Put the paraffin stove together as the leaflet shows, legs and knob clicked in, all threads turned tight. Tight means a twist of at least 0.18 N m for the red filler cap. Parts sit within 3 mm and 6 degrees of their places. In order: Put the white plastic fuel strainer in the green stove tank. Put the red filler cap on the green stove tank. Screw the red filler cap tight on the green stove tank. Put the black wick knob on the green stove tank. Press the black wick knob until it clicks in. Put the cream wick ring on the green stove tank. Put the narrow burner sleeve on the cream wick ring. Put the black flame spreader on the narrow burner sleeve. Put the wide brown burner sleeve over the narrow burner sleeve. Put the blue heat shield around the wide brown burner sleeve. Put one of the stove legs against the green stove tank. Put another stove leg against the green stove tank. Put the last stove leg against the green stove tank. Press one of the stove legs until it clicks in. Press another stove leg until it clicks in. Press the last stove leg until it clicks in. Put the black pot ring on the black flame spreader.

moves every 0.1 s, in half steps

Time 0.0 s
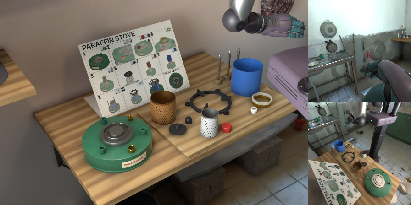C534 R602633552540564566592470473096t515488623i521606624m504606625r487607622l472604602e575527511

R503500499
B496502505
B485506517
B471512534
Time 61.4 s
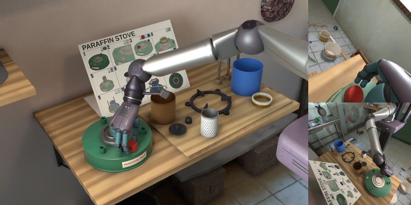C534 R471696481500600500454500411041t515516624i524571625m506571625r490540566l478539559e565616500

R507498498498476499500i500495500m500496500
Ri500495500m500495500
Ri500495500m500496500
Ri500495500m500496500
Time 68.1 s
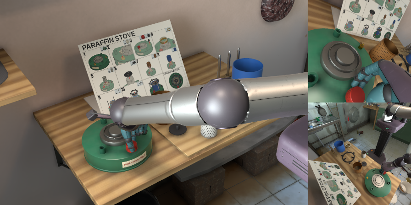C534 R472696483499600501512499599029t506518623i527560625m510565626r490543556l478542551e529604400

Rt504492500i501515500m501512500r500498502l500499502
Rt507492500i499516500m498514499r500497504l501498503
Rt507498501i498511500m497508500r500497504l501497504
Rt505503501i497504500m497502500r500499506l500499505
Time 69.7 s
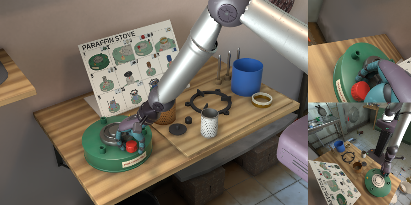C534 R472699480504600501407503538045t515517624i523577625m506577625r490540566l478539560e538572448

R493488496497398503500
R496488501499404504500t500505500i501496500m500495500
R498486506498420506500e621596689
R498486512498440506500t500505500i500495500m500495500
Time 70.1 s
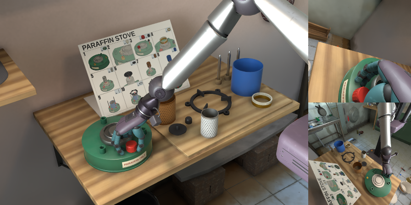C534 R471699479502600502401503488038t515521624i524573625m506573625r490540566l478539560e556580484

R501488511499462504500t500504500i500495500m500495500
Rt499499500i500495500m500495500
Ri500495500m500495500
Ri500495500m500495500
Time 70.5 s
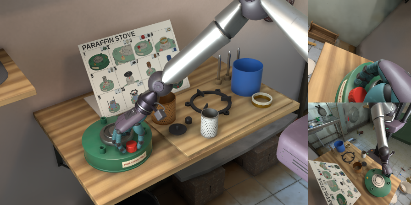C534 R471697480501600502403501476034t517518625i524568625m506567625r490540566l478539560e563587494

Ri500495500m500495500
Ri500495500m500495500
Ri500495500m500499500
Ri500495500
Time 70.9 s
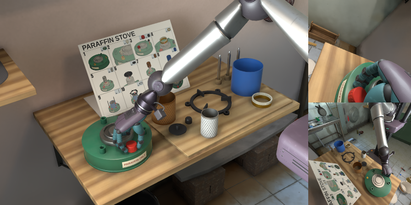C534 R471697480501600501403501476030t516518625i524561625m507564626r490540566l478539560e564587494

Ri500495500
Rt499509499i499497499m500495498
Rt501524494i498491496m499488495r500500498l501500498
R504502499500508500500t502537488i497485493m499482492r500500497
R502504501500516500500t503540485i496482492m499480490r500500497l501500497
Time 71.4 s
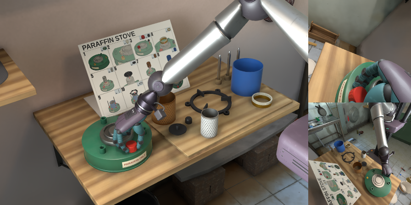C534 R471698480501600501403501477025t516521624i524558625m507564625r490540564l479539558e563587494

R502506501500522500500t503540485m499478490r500500497
R502508501500524500500r500500497l501500497
R504508501500526500500r500500497
R503506503500526500500t506540484r500500497l500500498
